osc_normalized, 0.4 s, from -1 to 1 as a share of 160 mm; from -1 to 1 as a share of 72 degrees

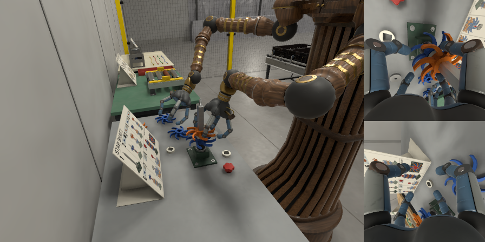R 766 -209 137, 64 36 -68, -77 39 -51, 96, tips 0 -63 179, 52 0 178, 0 53 179, -62 0 179. L 605 12 141, 39 -1 -92, 58 78 24, 104, tips 0 67 178, 57 0 168, 0 -56 167, -68 -1 178. Base. Camera 882 818 669, -16 -87 -48, -98 21 -6

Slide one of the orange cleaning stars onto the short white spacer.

[-0.015, 0.126, -0.049, 0.000, 0.000, 0.000, 0.02, 0.000, 0.000, 0.000, 0.000, 0.000, 0.000, 0.000, 0.000, 0.000, 0.000, 0.000, 0.000, -0.043, -0.010, 0.103, 0.000, 0.000, 0.000, -0.29, 0.000, 0.000, 0.000, 0.047, 0.000, 0.028, 0.000, -0.044, 0.028, 0.000, 0.000, 0.000, 0.000, 0.000, 0.000]
